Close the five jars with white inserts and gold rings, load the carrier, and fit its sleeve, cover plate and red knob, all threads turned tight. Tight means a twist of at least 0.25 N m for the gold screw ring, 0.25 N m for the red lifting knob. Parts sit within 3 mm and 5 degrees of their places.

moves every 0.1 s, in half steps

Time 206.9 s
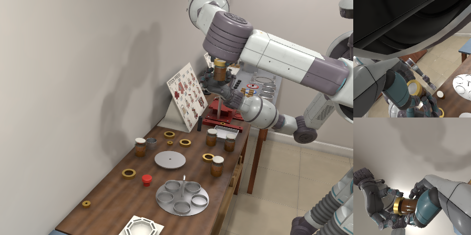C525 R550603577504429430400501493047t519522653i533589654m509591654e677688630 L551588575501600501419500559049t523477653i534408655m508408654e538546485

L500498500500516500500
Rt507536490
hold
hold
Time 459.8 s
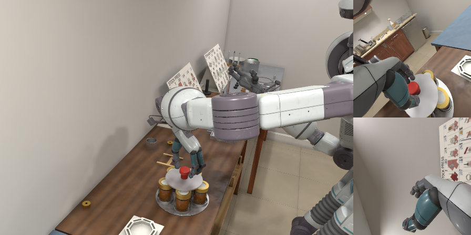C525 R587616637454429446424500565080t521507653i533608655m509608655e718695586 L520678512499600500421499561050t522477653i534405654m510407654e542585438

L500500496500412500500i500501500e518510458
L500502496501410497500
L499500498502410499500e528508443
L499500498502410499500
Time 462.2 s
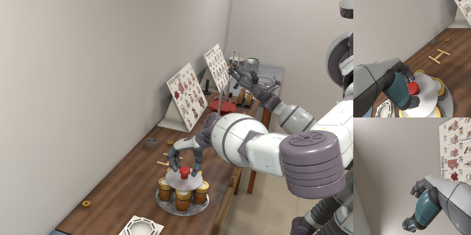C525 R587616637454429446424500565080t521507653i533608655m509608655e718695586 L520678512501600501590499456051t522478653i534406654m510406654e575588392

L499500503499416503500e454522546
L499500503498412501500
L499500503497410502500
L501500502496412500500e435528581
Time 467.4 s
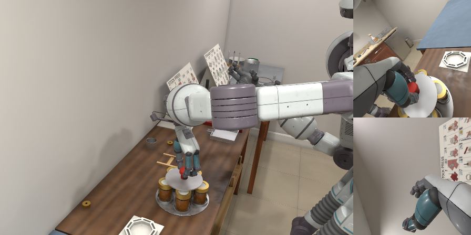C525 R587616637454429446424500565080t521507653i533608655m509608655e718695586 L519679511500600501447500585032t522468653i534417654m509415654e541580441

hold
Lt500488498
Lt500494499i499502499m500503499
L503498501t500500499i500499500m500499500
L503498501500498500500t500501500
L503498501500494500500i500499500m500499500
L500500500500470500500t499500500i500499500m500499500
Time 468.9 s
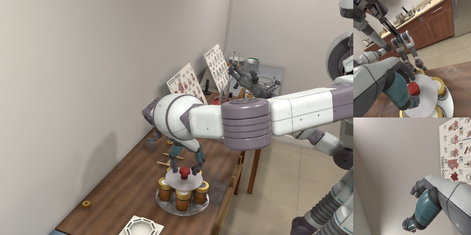C525 R587616637454429446424500565080t521507653i533608655m509608655e718695586 L520678511500600499401499486051t522477653i534406654m509407654e548585425

L501500497502410499500e544502423
L502498499503410501500
L503500498503410501500e554496420
L502498499503410501500
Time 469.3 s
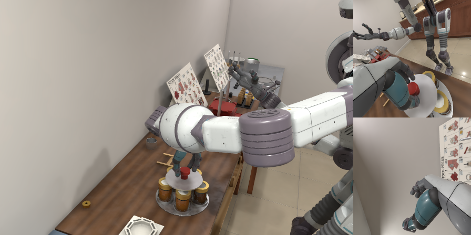C525 R587616637454429446424500565080t521507653i533608655m509608655e718695586 L520678511500600498430499429051t522478653i534406654m509407654e557585410

L502498499503410501500e558490427
L502500499503412501500
L502500499504416503500
L502500499504428503500e542484456
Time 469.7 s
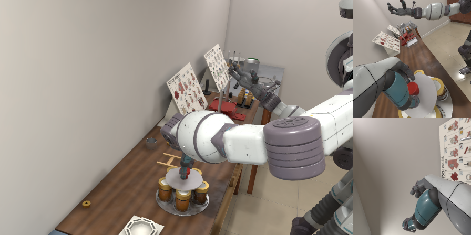C525 R587616637454429446424500565080t521507653i533608655m509608655e718695586 L520679511501600499485499401051t522478653i534406654m509406654e568583398

L502500499501438502500
L501500502501444502500
L501502502501446502500
L501500502501448502500e522512478
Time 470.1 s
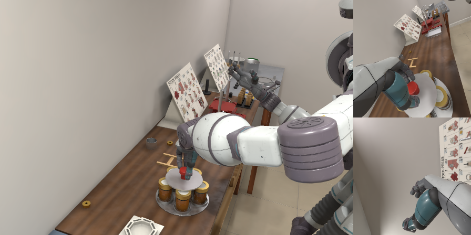C525 R587616637454429446424500565080t521507653i533608655m509608655e718695586 L521679511501600499527499404051t522478653i534406654m509406654e573580393

L502498499501448502500
L502500499501446502500
L498498501499444503500
L501502502499442503500
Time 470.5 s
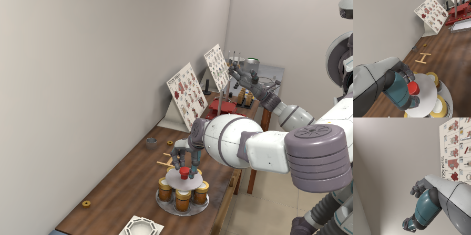C525 R588616637454429446424500565080t521507653i533608655m509608655e718696586 L521678511501600500562499421051t522478653i534406654m509406654e576584390

L499500503499438503500
L498500501501430502500
L500500500501422502500
L501500502498416501500
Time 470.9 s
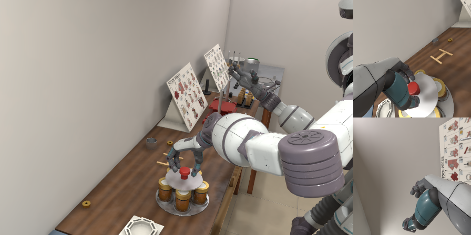C525 R587616637454429446424500565080t521507653i533608655m509608655e718696586 L520678511501600501588500453051t522478653i534406654m509406654e574589393

L500500504498412501500e444524561
L499502503497412502500
L499502503496412500500
L503504501495418498500e439528580
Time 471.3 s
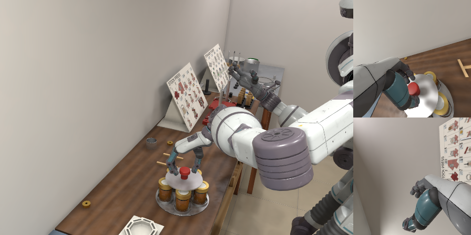C525 R587616637454429446424500565080t521507653i533608655m509608655e718695586 L520678512500600502598500522051t522478653i534406654m509406654e563594405

L503500501496428500500
L500498500496454500500
hold
hold
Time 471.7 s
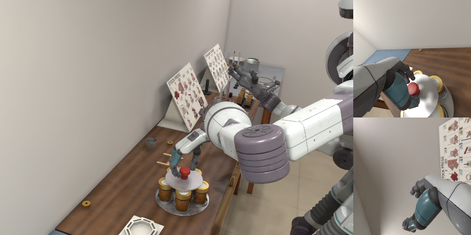C525 R587616637454429446424500565080t521507653i533608655m509608655e718695586 L520678512500600501584500554051t522478653i534406654m509406654e556598415

hold
hold
hold
Lt500496500i499503500m500502500
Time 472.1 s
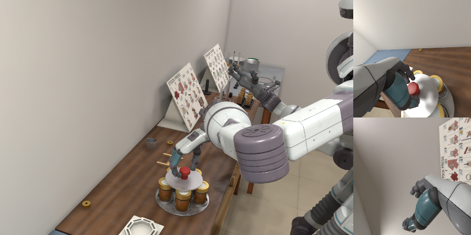C525 R587616637454429446424500565080t521507653i533608655m509608655e718695586 L520678512500600500584500554051t522477653i534406654m509407654e556598415

L502500499t500493500i499506500m500506500
Lt500490500i500509500m500509500
L502502499500502500500t500495500
Lt500497500i500501500m500501500
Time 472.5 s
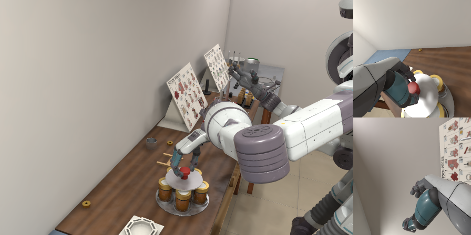C525 R587616637454429446424500565080t521507653i533608655m509608655e718695586 L520678512500600500585500553035t522470653i534414655m509415654e556598415

L500502500500506500500t500494498i499501499m500500499
L500502500500530500500t501488497i499504499m499502499e515486473
L499502498500558500500m499504499
L500500496502576499500t501489498i500506499m500505499
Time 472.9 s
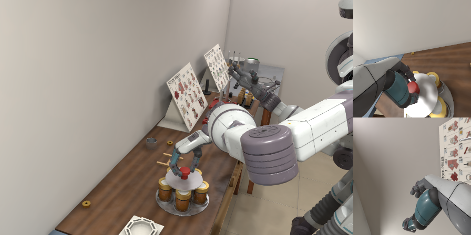C525 R587616637454429446424500565080t521507653i533608655m509608655e718695586 L521679512500600499594500534033t522468652i533414654m509414653e559595410

L500500496502586499500t500489498e559468421
L501502497502590499500i499506499m500505499
L499502498503590501500t499488498
L501502497504586500500i499507499
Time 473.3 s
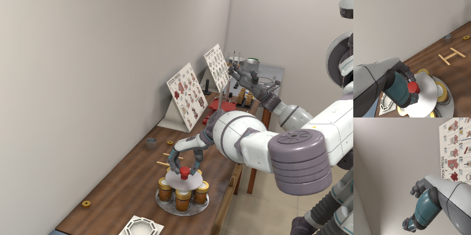C525 R587616637454429446424500565080t521507653i533608655m509608655e718695586 L521679512500600499594500466033t522468653i533415654m509415654e570590396

L501502497503582498500e541474459
L501502497502576499500
L501502497502568499500
L501502497502562499500e503476496
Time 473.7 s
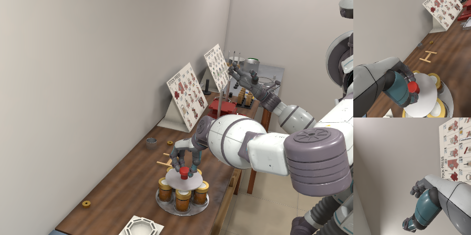C525 R587616637454429446424500565080t521507653i533608655m509608655e718695586 L521678511499600499564500423032t522467653i534414655m509414654e576586390

L501502497501558497500
L499502498501554497500
L499502498501552497500
L501502497501552497500e482488517
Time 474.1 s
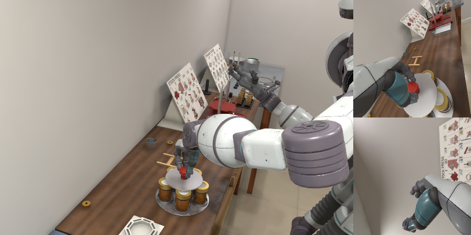C525 R587616637454429446424500565080t521507653i533608655m509608655e718695586 L521678511499600500531500405032t521467653i534414655m509414654e575582391

L502502499501554497500
L500502500499556498500e476500522
L502502499499560498500
L502502499501568497500e465510535
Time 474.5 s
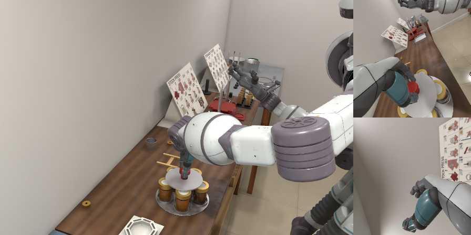C525 R587616637454429446424500565080t521507653i533608655m509608655e718695586 L520679511499600500490500401032t521467653i534414655m508414654e570582396

L502502499501576497500
L500502500499584498500
L500502500497588499500e444508568
L500502500497590499500
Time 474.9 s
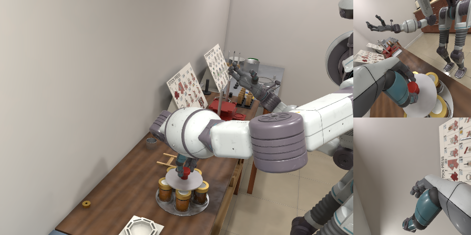C525 R587616637454429446424500565080t521507653i533608655m509608655e718695586 L520679511500600501435500424032t520467653i534415655m508414654e561584406

L501500502497590499500e445502578
L503502501497590499500
L500502500497590499500e452496579
L500502500497590499500
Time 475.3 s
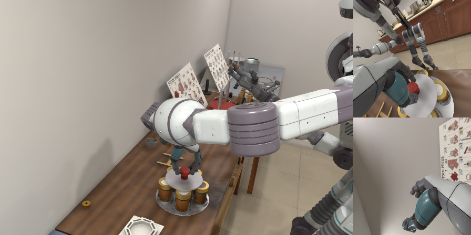C525 R587616637454429446424500565080t521507653i533608655m509608655e718695586 L520679511500600501402500478032t520468653i533416654m508415654e550585421

L500502500498590501500e462490571
L503502501498590501500
L503502501497590502500e472486561
L500502500497590502500
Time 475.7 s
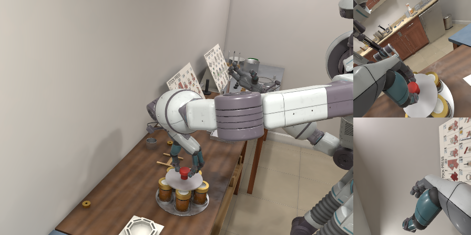C525 R587616637454429446424500565080t521507653i533608655m509608655e718695586 L520679511500600502409499541032t521468653i534416654m508416654e544583434

L500502500497590502500e482484546
L502502499497584502500
L502502499497572502500
L500502500498546501500
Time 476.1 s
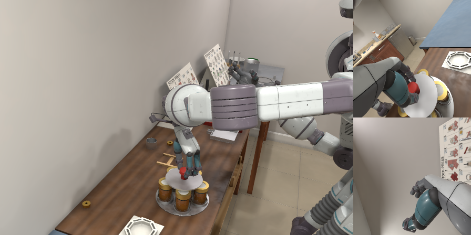C525 R587616637454429446424500565080t521507653i533608655m509608655e718695586 L520679511501600501444500583032t522469653i534416654m508416654e541581441

Le496490509
hold
hold
L501500497t500490498i499504499
Lt500496499i500502499m500501499
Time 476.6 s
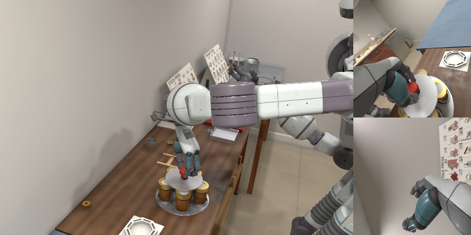C525 R587616637454429446424500565080t521507653i533608655m509608655e718695586 L520679511500600500447500585033t522469653i533416654m508416654e541579442

Lt500501500i500499500m500499500
L500500500498494501500
L500498500498468501500i500499500m500499500
L499500498500442500500t501500500i500498500m500498500
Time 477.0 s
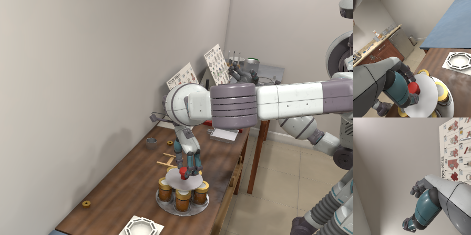C525 R588616637454429446424500565080t521507653i533608655m509608655e718695586 L520678511500600500436500576036t521471653i534414654m508415654e541580441

L498502497500424500500t500502500i500497500m500497500e510514472
L498500497500414500500t500507499i500493500m500493500
L500500496500410500500t500509499i500493500m500493500e519512455
L501498497502408499500t500505500m500495501
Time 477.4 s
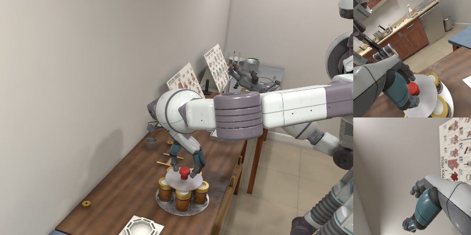C525 R587616637454429446424500565080t521507653i533608655m509608655e718695586 L520679511500600499403500526050t521478653i534407654m508407654e543583435

L499498498503408501500e530508438
L501502497502410499500
L499500498502410499500e538504429
L499500498503410501500
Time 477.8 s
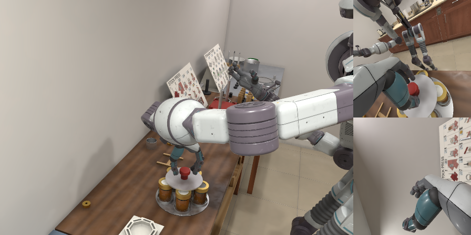C525 R587616637454429446424500565080t521507653i533608655m509608655e718695586 L520679511500600499407500462052t521478653i534406654m508406655e550585422

L499498498501410502500e549496420
L503500496503408501500
L502500499503408501500e556492423
L501500497503410501500m501500500
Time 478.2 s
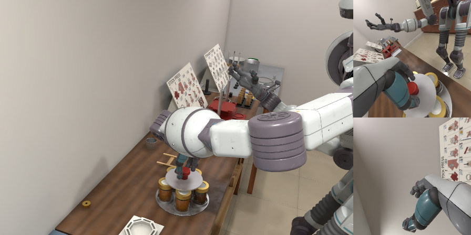C525 R587616637454429446424500565080t521507653i533608655m509608655e718695586 L520679511500600499449499414051t521478653i534406654m508406655e560584407

L500498500503414501500
L502500499503416501500e551486444
L501498502502426503500
L501496502502436503500
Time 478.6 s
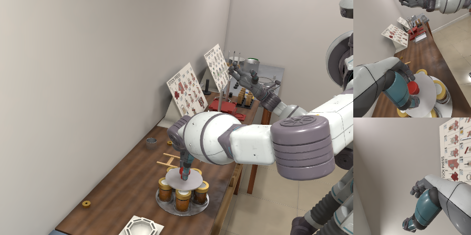C525 R587616637455429446424500565080t521507653i533608655m509608655e718695586 L520679511501600499497499400052t521478653i534406654m509406655e570581396

L501502502501444502500
L500500500501446502500
L501498502501446502500e522510478
L500498500501446502500
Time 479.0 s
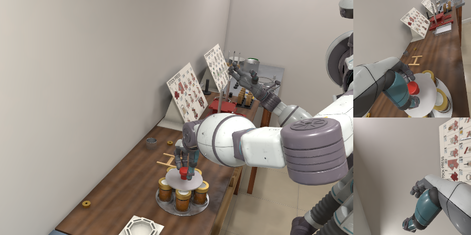C525 R587616637454429446424500565080t521507653i533608655m509608655e718695586 L521679511501600499536499407052t521478653i534406654m509406655e574581392

L500500500501446502500
L498498501501444502500
L501500502499442503500
L501500502499440503500
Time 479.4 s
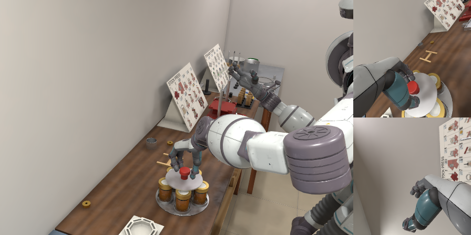C525 R587616637454429446424500565080t521507653i533608655m509608655e718695586 L521679511501600500574499432052t521478653i534406654m509406655e576584390

L499498503499432503500
L498500501499422503500
L499500503499416503500
L499500503498412501500e445524558
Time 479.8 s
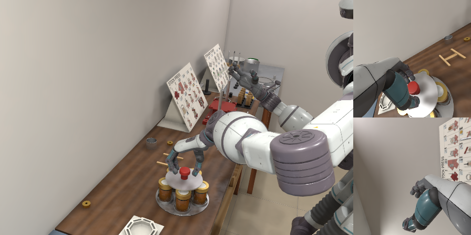C525 R587616637454429446424500565080t521507653i533608655m509608655e718695586 L521679511501600501597500474052t521478653i534406654m509406655e571590395

L499500503498410501500
L499500503497412502500e434524580
L501502502496418500500
L501498502496428500500
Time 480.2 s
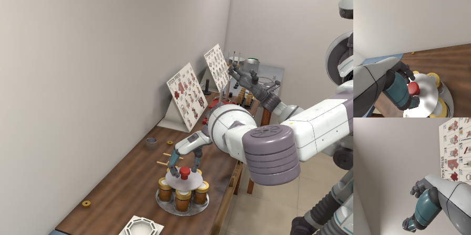C525 R587616637454429446424500565080t521507653i533608655m509608655e718695586 L520679512500600502591499542052t521478653i534406654m509406655e559595409

L501498502496454500500
hold
hold
hold
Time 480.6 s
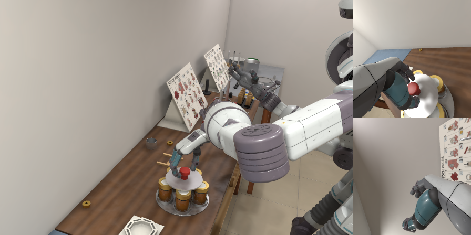C525 R587616637454429446424500565080t521507653i533608655m509608655e718695586 L520678512500600500584500554052t521478653i534406654m509406655e556597415

hold
Lt500497500i500503500m500504500
Lt500493500i500506500m500507500
L500502500t500490500i500509500m500510500
L500502500500502500500t500490500i500510500m500506500
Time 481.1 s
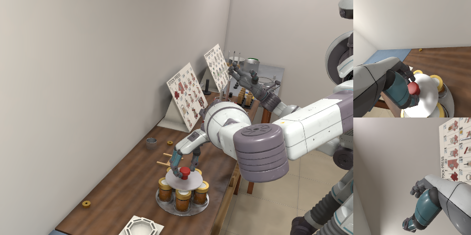C525 R587616637454429446424500565080t521507653i533608655m509608655e718695586 L520678512500600500584500554043t521474653i534410654m509411655e555597415

Lt500496500i500504500m500506500
L500502500500506500500t500501500i500499500m500501500
L500502500500530500500t500495499i499501500m499504499e515484473
L500502500500558500500t501489498i499504499m499505498
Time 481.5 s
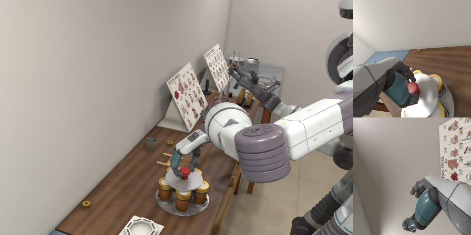C525 R587616637454429446424500565080t521507653i533608655m509608655e718695586 L520679512500600500589500546035t521471653i534414655m509415655e557596413

L501500497502578499500t501486496i499507498m500507497
L503500496502586499500e559470421
L501500497502590499500t500486497i500507499m500508498
L501500497502590499500t498486497
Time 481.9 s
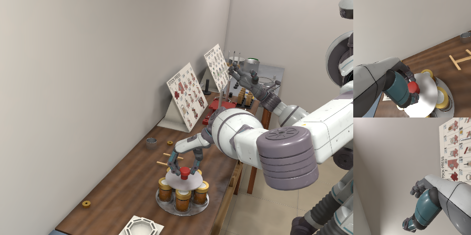C525 R588616637454429446424500565080t521507653i533608655m509608655e718695586 L520679512500600499599500489033t523469653i534416654m509416654e567591400

L501500497503586498500i499507499
L501500497503582498500e541474459
L501500497503574498500
L503502496502568499500
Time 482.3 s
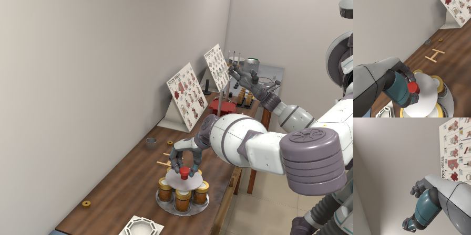C525 R587616637454429446424500565080t521507653i533608655m509608655e718695586 L520679512500600499577500436032t523469653i534416655m509416655e575586391

L503502496502562499500e503474496
L501500497501558497500
L501500497501554497500
L501500497501552497500
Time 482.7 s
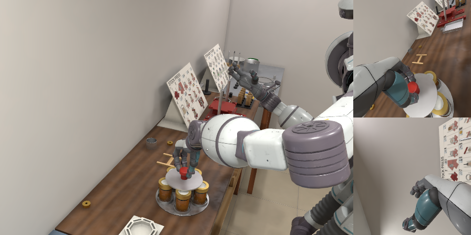C525 R587616637454429446424500565080t521507653i533608655m509608655e718696586 L521679511499600499547500412032t522468653i534416655m509416655e575581391

L501500497501552497500e482486517
L501500497499554498500
L501500497499554498500
L501500497499556498500e475508525
